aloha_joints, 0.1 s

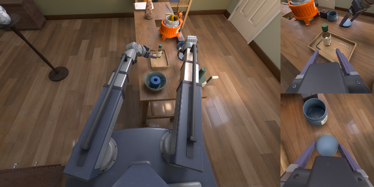R joints 18 116 90 -6 -63 13, 723 -409 775, 40 -22 -89, -49 -87 0, 80. L joints -17 71 85 35 -51 -49, 694 -138 834, 47 -61 -64, -80 -60 -1, 60. Torso joints 498. Camera 27 -5 1431, 49 -3 -87, -6 -100 0
[-0.297, 0.071, 0.085, 0.603, -0.895, -0.849, 0.75, 0.311, 0.116, 0.090, -0.100, -1.106, 0.222, 1.00, 0.498]

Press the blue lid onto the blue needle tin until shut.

[-0.298, 0.072, 0.085, 0.601, -0.896, -0.847, 0.75, 0.311, 0.116, 0.091, -0.099, -1.108, 0.216, 0.50, 0.498]
